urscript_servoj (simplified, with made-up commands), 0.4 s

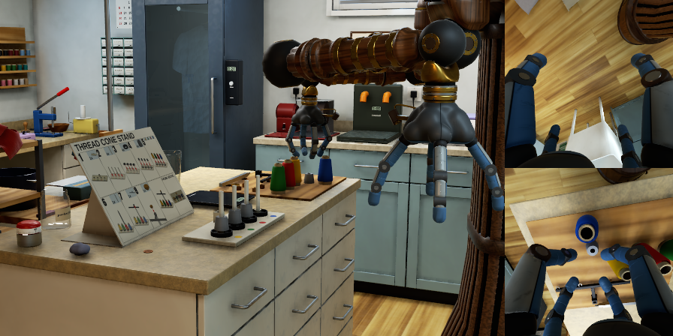R joints 91 78 -96 111 77 -88 -2, 519 -561 981, 0 1 -100, 92 40 0, 68, tips 0 -44 179, 44 0 179, 0 43 179, -44 0 179. L joints 27 84 86 119 -87 -96 -55, 150 746 1099, 0 0 -100, 0 -100 0, 195, tips 0 110 179, 110 0 179, 0 -110 179, -110 0 179. Torso joints 404. Base. Camera 248 2052 1376, 18 -97 -17, -98 -18 0
right: servoj([1.5802, 1.3606, -1.6800, 1.9460, 1.3386, -1.5421, -0.0318])
right: rq_move(167)
right: set_thumb([0.000, -0.044, 0.179])
right: set_index([0.044, 0.000, 0.179])
right: set_middle([0.000, 0.043, 0.179])
right: set_ring([-0.044, 0.000, 0.179])
left: servoj([0.4651, 1.4663, 1.5008, 2.0745, -1.5114, -1.6830, -0.9624])
left: rq_move(0)
left: set_thumb([0.000, 0.110, 0.179])
left: set_index([0.110, 0.000, 0.179])
left: set_middle([0.000, -0.110, 0.179])
left: set_ring([-0.110, 0.000, 0.179])
set_torso([0.404])
set_base([0.000, 0.000, 0.0000])

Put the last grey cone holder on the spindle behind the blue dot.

right: servoj([1.5763, 1.3003, -1.7739, 1.8952, 1.2496, -1.4646, -0.0492])
left: servoj([0.4654, 1.4669, 1.4999, 2.0744, -1.5122, -1.6835, -0.9626])
set_base([0.000, 0.000, -0.0003])
